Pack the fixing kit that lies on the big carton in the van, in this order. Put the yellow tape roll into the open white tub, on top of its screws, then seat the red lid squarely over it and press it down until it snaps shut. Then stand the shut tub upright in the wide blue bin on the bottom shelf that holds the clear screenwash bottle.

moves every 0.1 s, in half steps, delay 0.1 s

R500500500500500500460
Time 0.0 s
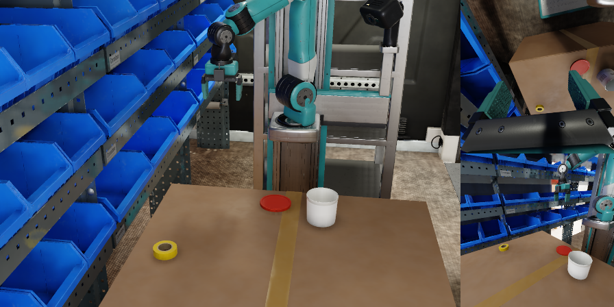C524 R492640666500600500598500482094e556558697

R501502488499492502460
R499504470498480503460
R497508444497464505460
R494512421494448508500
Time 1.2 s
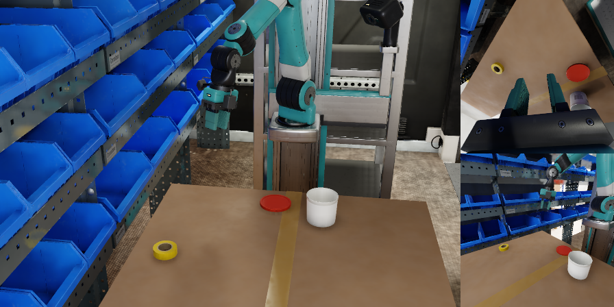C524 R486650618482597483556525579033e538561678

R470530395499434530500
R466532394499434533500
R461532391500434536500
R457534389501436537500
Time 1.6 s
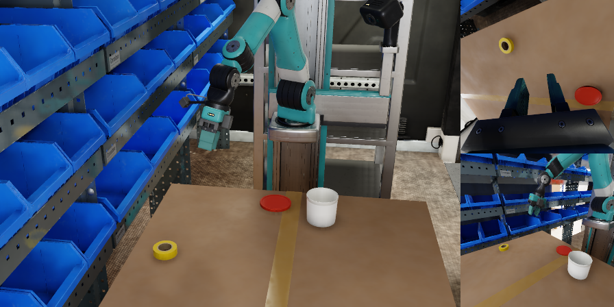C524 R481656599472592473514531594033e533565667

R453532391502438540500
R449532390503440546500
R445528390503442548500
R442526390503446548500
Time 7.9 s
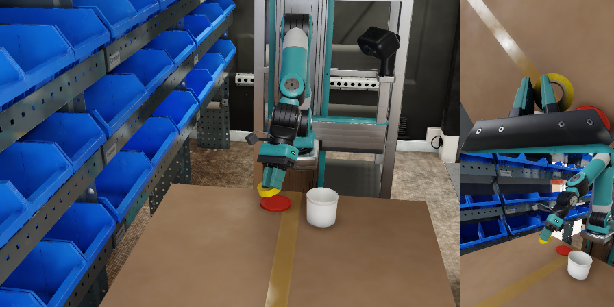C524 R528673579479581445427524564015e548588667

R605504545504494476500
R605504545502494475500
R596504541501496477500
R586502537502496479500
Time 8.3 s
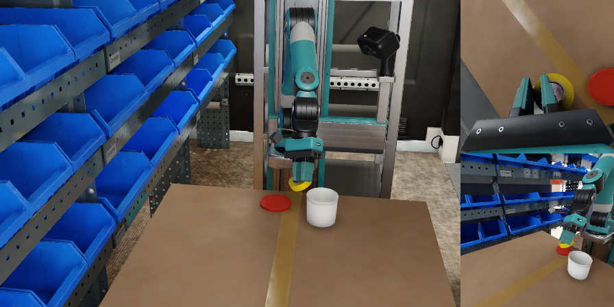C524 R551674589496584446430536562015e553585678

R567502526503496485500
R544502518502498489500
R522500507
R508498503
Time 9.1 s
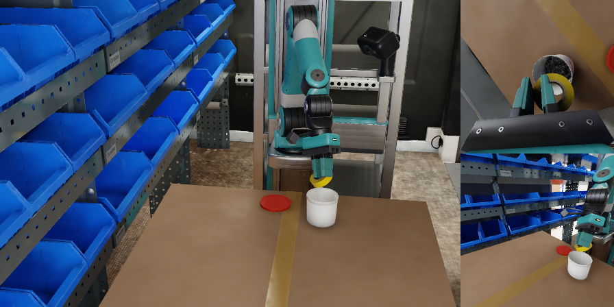C524 R562674593504585447432541561015e554584681

R509524480504474515500
R508532484504478512500
R505542489500486507500
R502548497
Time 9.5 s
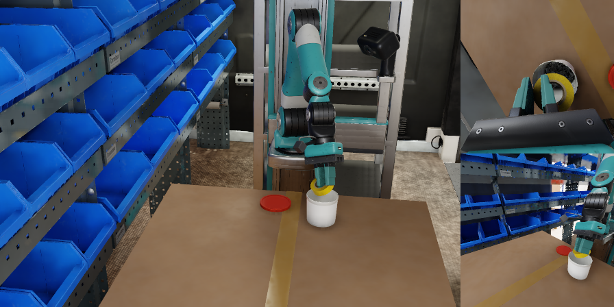C524 R564681589505587450419532548015e555586672

R499550502
R499550502
R500542500
R500532500
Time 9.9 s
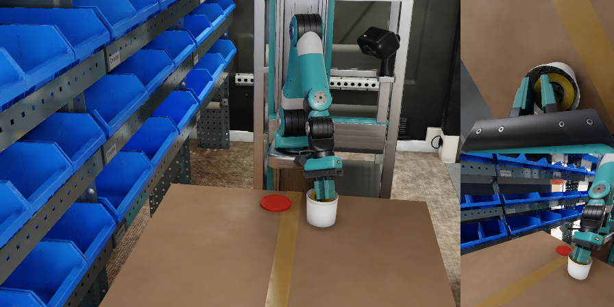C524 R564690589505586450418533548015e556588667

R500524500
R500524500
R500512500
hold
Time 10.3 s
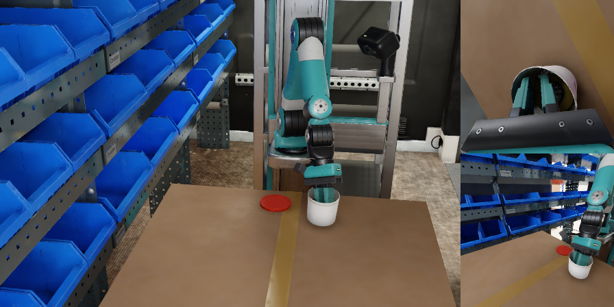C524 R564695589505586450418533548015e556590662

hold
R500500500502500501500
hold
hold
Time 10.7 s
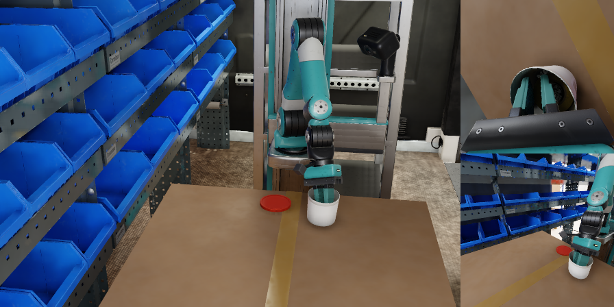C524 R564695589505587450418532548015e556590661

R499500502500500500510
R496500502500500500506
hold
hold
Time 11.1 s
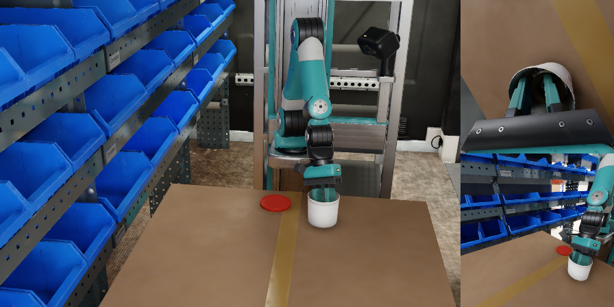C524 R563695590505587450418532548021e556590662

hold
R500498500
R501488503
R499476504
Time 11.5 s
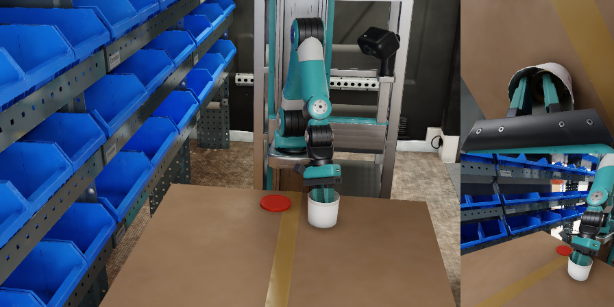C524 R563695590505587450418532548021e556590662

R499460504
R499450502
R501440503
R499436504
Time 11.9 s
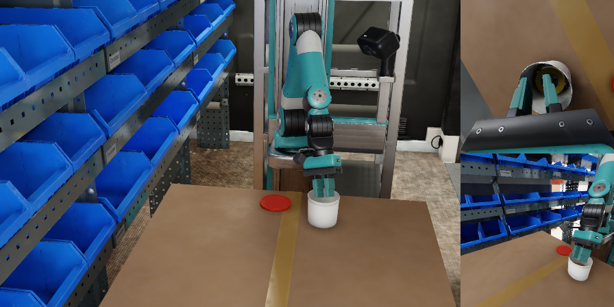C524 R563687590505587450418532548021e555587668

R501446503
R499464502
R500482500
hold
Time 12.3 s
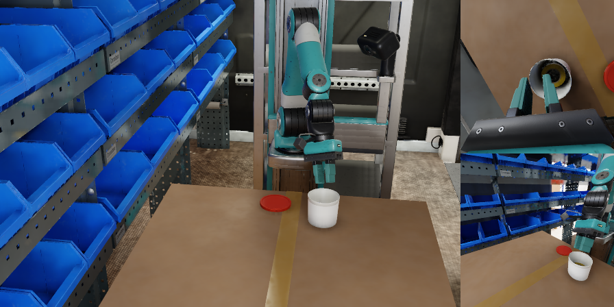C524 R563676591505587450418532548021e555585677

hold
hold
hold
hold
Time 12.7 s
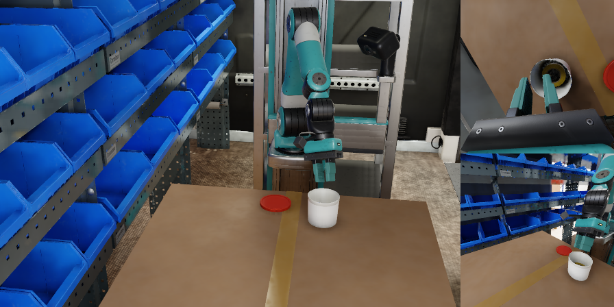C524 R563676591505587450418532548021e555585677

hold
R498500503500500500540
R484500513503498502540
R468498526510498507540
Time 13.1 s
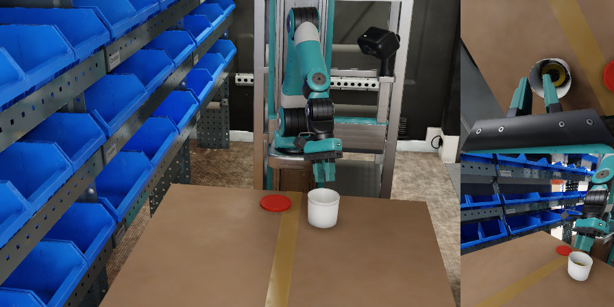C524 R562677592505587451418531548042e554585678

R445498542515496513540
R430498556520496516533
R416508566522494517500
R416522566522494517500
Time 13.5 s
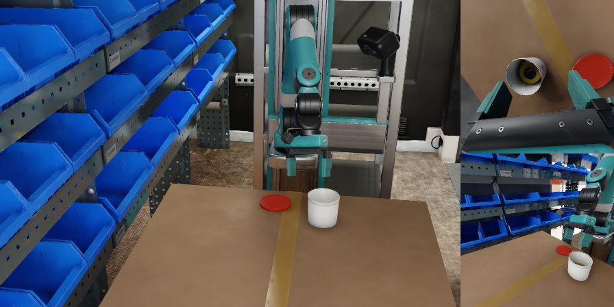C524 R548677603497593463414516548094e552584684

R425546560519496515500
R436566551515498513500
R450576538512498508500
R460574531508498506500
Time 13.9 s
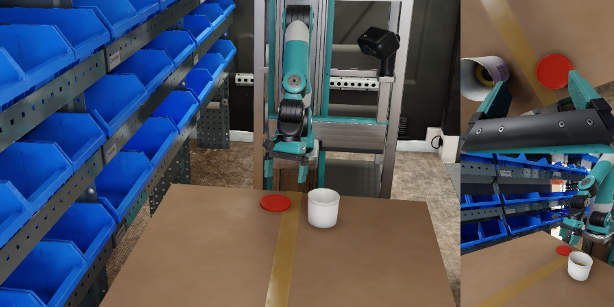C524 R535689613489596473412503547094e550584680

R473558522
R483540515502500504500
R493518507
hold
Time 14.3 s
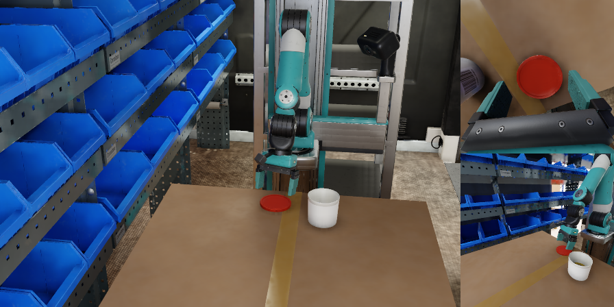C524 R530698617488596475411500546094e548586674

hold
hold
hold
hold
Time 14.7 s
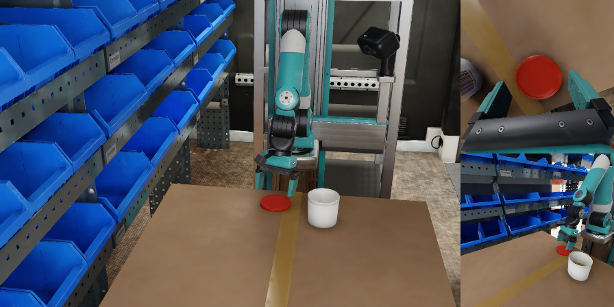C524 R530698617487596475411500547094e548586673

hold
R495508487
R488516475
R485522465
R485524465
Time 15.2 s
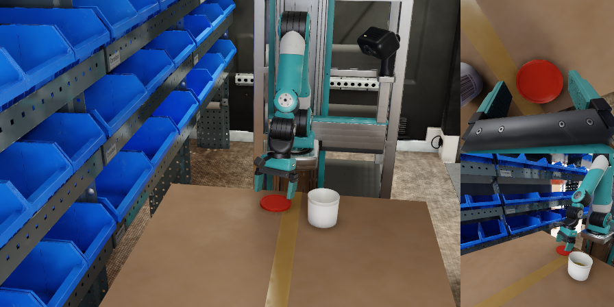C524 R529700614487596475411500547094e546588667

R489526473
R495524487
R498520499
R501518506
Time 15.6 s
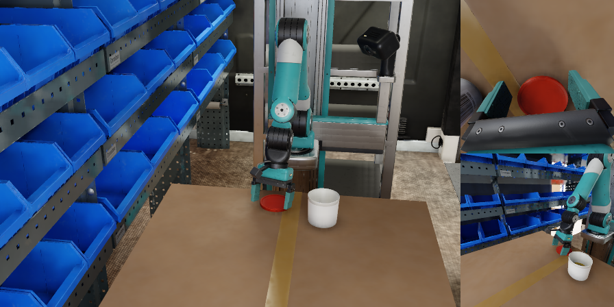C524 R527704609487596475411500547094e544590661

R505510511
R508504513
hold
R502500504
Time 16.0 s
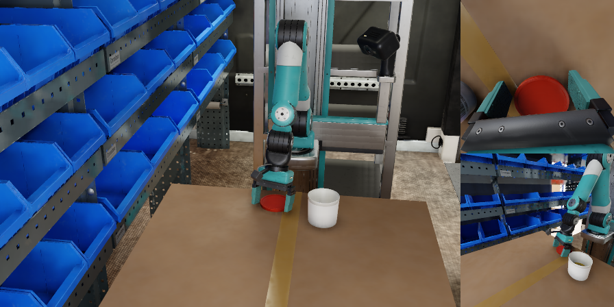C524 R528707611487596475411500546094e544591660

hold
hold
hold
R500500500500500500492
hold
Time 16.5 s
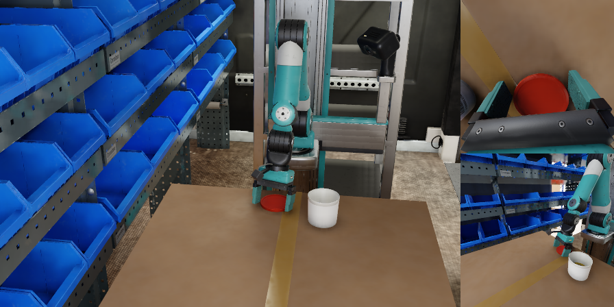C524 R528707611487596475411500547094e545591660

hold
hold
R500500500500500500494
hold
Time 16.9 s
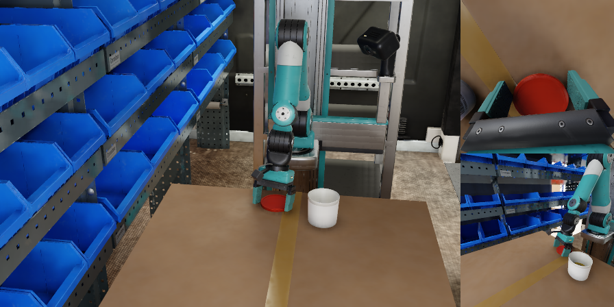C524 R528707611487596475411500547091e545591660

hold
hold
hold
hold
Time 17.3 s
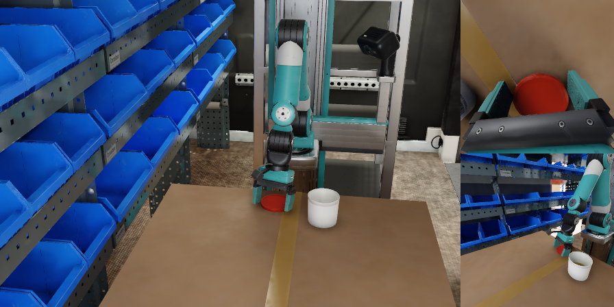C524 R528707611487596475411500547091e545591660

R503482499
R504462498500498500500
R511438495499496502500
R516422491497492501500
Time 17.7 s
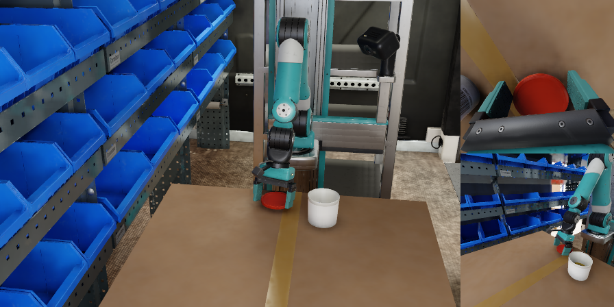C524 R529702611487596475411500546091e546588667

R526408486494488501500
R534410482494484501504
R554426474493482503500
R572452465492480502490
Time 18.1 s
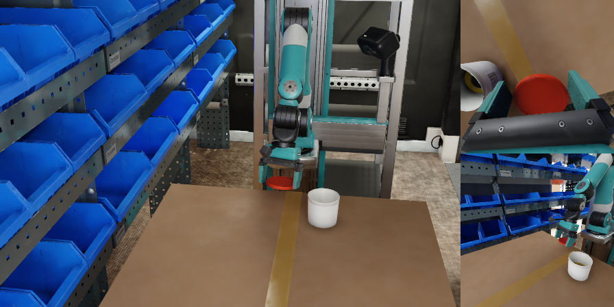C524 R535684608489595471407501537092e551584681

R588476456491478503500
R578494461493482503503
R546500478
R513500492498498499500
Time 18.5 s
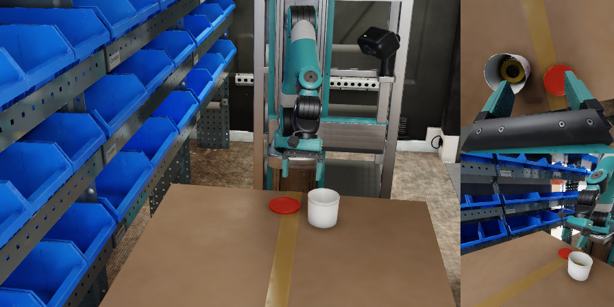C524 R551679600491593465403500525085e554585679

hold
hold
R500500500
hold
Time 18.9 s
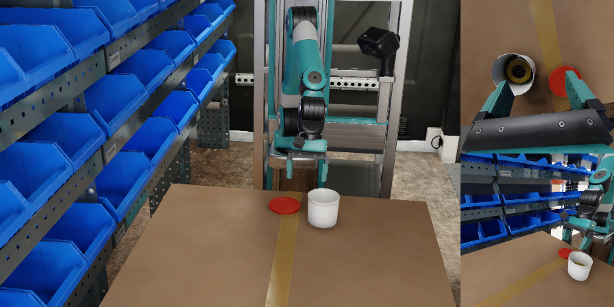C524 R551679600492593464403501525085e554585679

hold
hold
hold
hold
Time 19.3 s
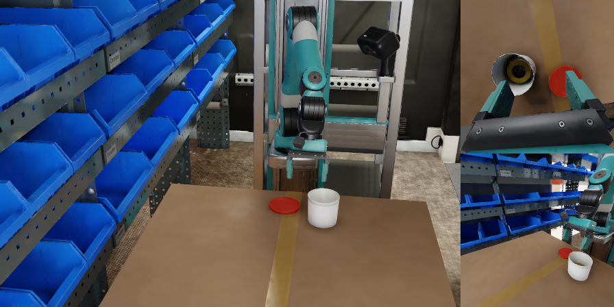C524 R551679600492593464403501525085e554585679

R487500513503504499508
R472500527506508499500
R454500543509514497500
R445506552512516496500
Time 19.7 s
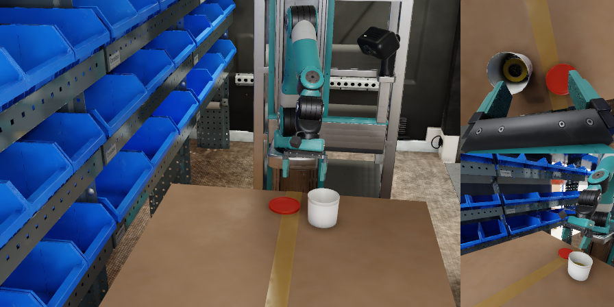C524 R548679602491594466404501527093e553584681

R449528550511514498500
R461554539508512498500
R479570520
R493574507
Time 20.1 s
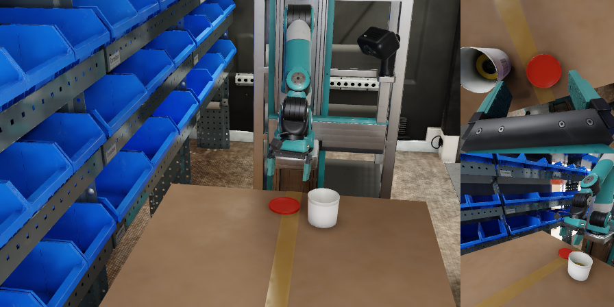C524 R538687612490596474407500538093e551585679

R500560500
R500540500
R500518500
hold
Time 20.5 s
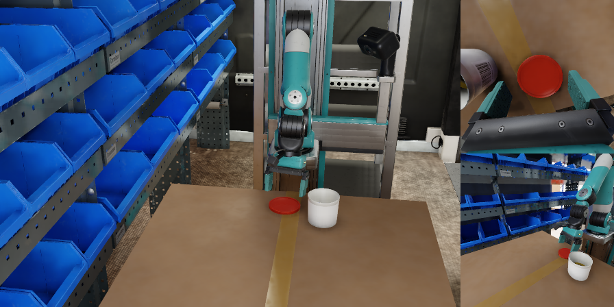C524 R538697613490596474407500538093e550586672

hold
hold
hold
hold
hold
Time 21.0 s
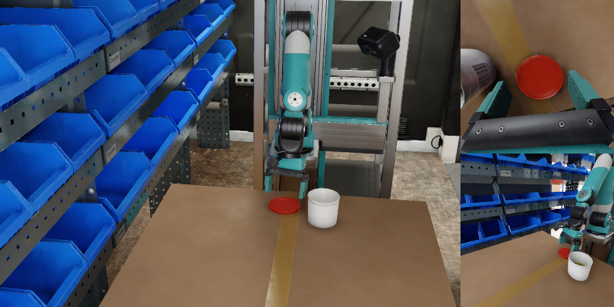C524 R538698613490596474407500538093e550587671

R496506488
R490514476
R485522465
R483524464
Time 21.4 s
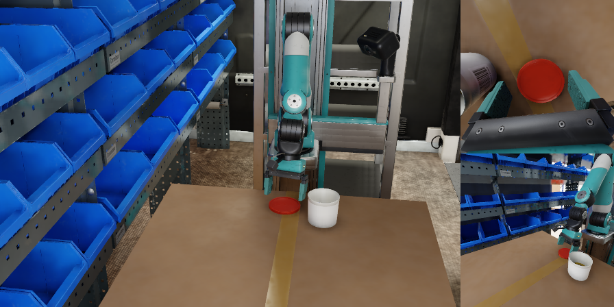C524 R536700609490596474407500538093e548588665

R489526473
R495524487
R501522498
R503518507
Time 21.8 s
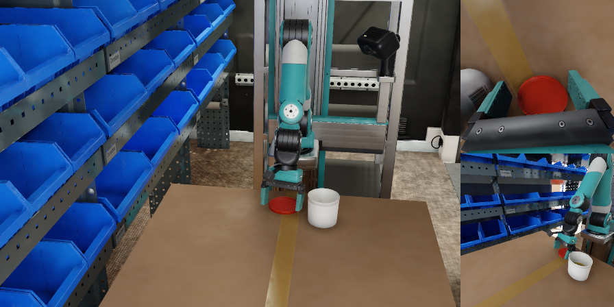C524 R534705605490596474407500538093e547591659

R504510512
R504502512
R504500508
R502500504
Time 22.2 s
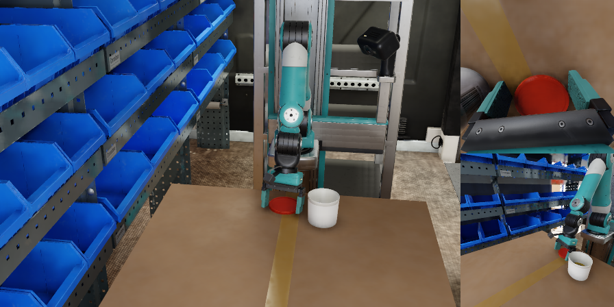C524 R535707607490596474407500538093e547591659

hold
hold
hold
R500500500500500500492
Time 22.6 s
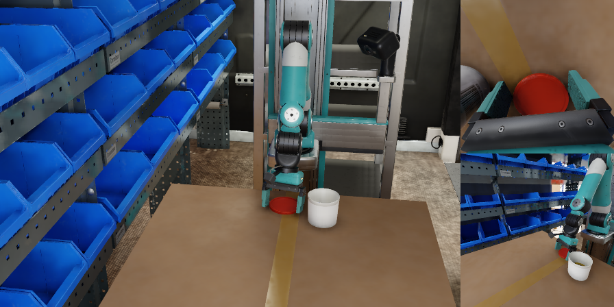C524 R535707607490596474407500538093e547591659

hold
hold
hold
hold
hold
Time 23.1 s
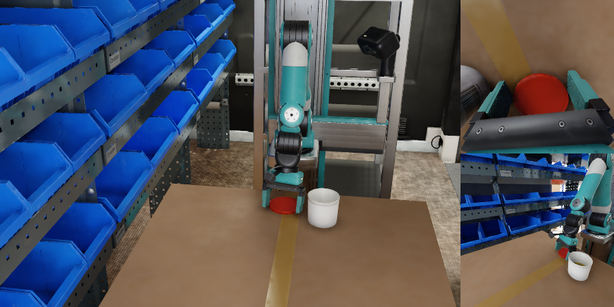C524 R535707607490596474407500538091e547591659

hold
hold
hold
hold
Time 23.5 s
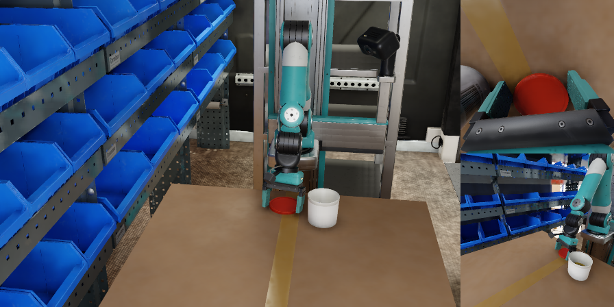C524 R535707607490596474407500538091e547591659

R501480498
R504456498
R504428498499496502500
R507410497496492502500
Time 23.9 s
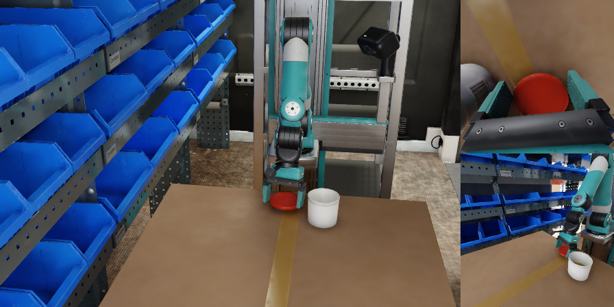C524 R536699607490596474407500537091e549588666

R518398491493490503500
R536400483492486502500
R565434469489484502500
R586470459489482502500
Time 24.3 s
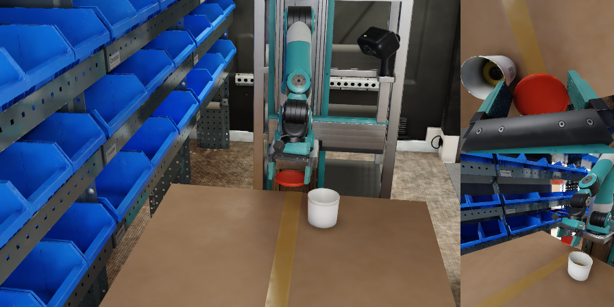C524 R543680603491594467404500528091e552584681

R596492454491482503500
R588498460492486502500
R566502470493490500500
R546502478496492499500
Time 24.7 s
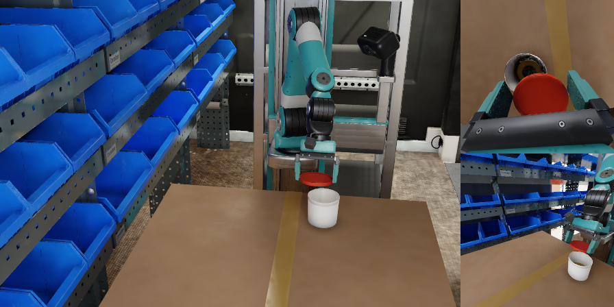C524 R559679596493592461402500519091e555585677

R521502490
hold
R500500500
hold
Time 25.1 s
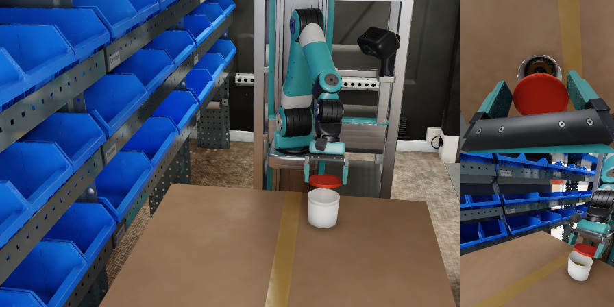C524 R563679594494591460401500516091e557586675

hold
hold
hold
R497504493
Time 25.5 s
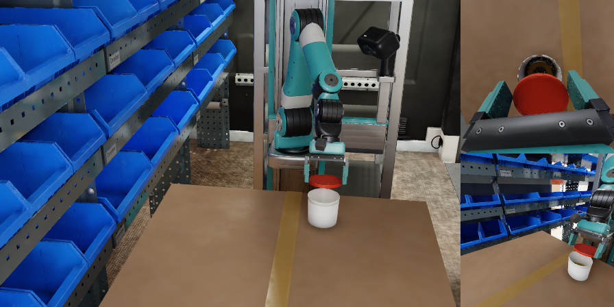C524 R563679594494591460401500516091e557586675

R495508487
R495512479
R496514478
R496518478
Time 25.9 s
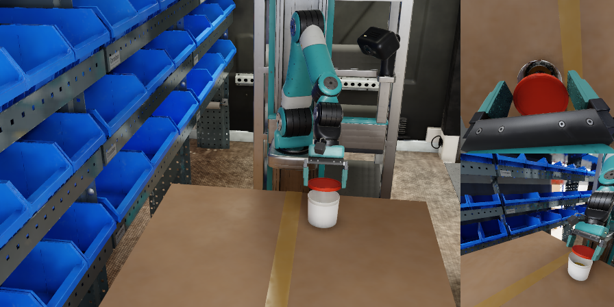C524 R563681591494592460401500516091e557586672

R497518483
R497514486
R499506487
R497504486
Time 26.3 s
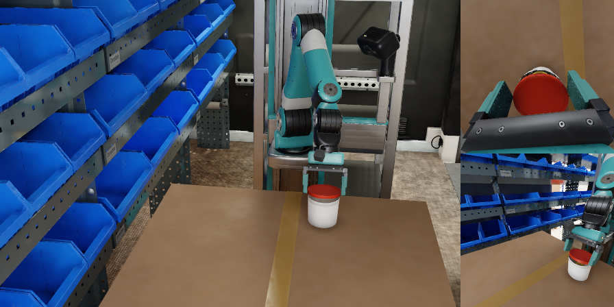C524 R562684587494591460401500516091e558588666

R499502487
R498504492506500499500
R499508494514500497500
R499512494518500498500
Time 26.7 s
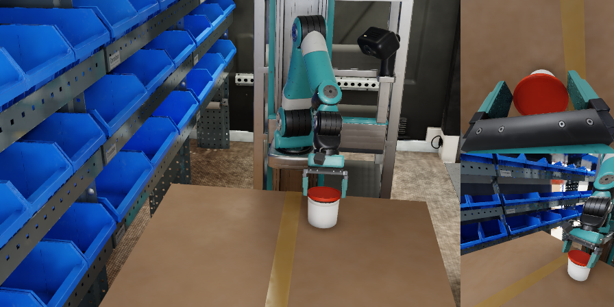C524 R562685585495593464401500516091e558589663

R499514497518500498500
R501508498511500498500
hold
R500500500
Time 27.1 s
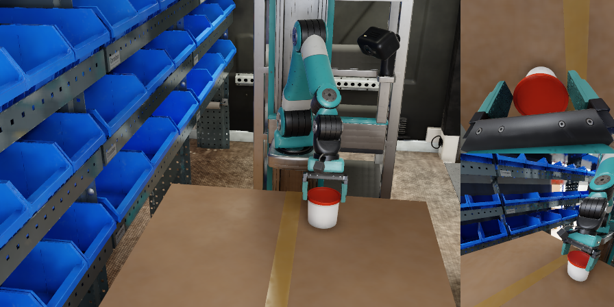C524 R562687585496596473401500516091e557591659

hold
hold
hold
hold
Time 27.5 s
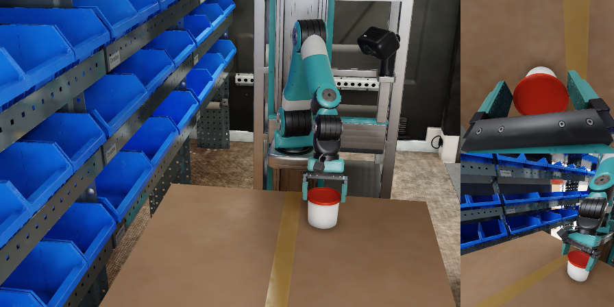C524 R562687585496596472401500516091e557591659

hold
R500500500500500500510
hold
R499498497
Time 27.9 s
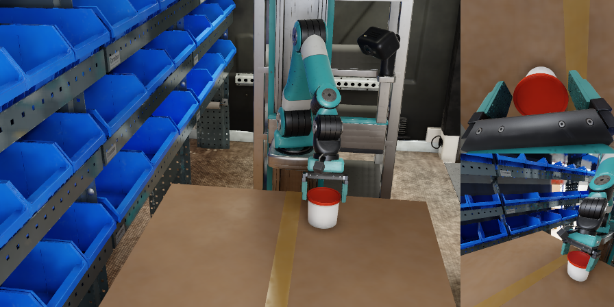C524 R562687585496596472401500516094e557591659

R499498494494500501500
R498496492492500502500
R498490492489500502500
R499484494489500502500
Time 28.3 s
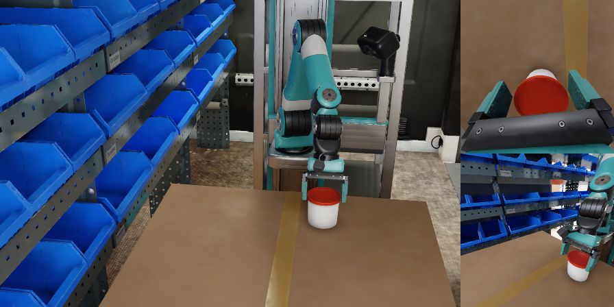C524 R561686583495594468401500516094e557590660

R501484506492500502500
R502488511494500501500
R502492508
hold
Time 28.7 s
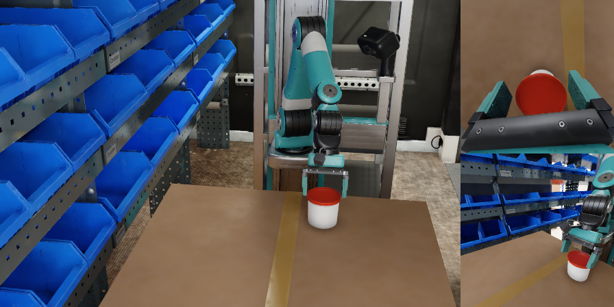C524 R561684584494593463401500516094e558589663

hold
hold
hold
hold
